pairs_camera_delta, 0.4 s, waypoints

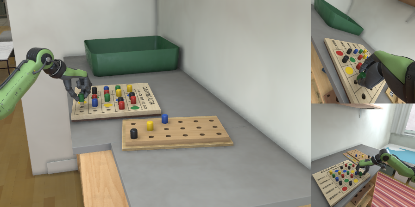R -273 -29 1313, 17 86 49, 69 -45 56, 15, tips 15 31 124, 24 61 125, 6 61 125, -10 42 56. Base. Camera 1299, -1 -94 -35

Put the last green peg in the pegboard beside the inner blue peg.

position x=-2 y=+7 z=+3 rotation rx=+0.0 ry=-0.5 rz=-0.2 grip=-14 thumb thumb_x=+1 thumb_y=+9 thumb_z=-3 index index_x=-2 index_y=-5 index_z=-1 middle middle_x=+0 middle_y=-3 middle_z=-1 ring ring_x=+0 ring_y=+0 ring_z=+0 | base forward=+0 left=+0 turn_left=+0.0
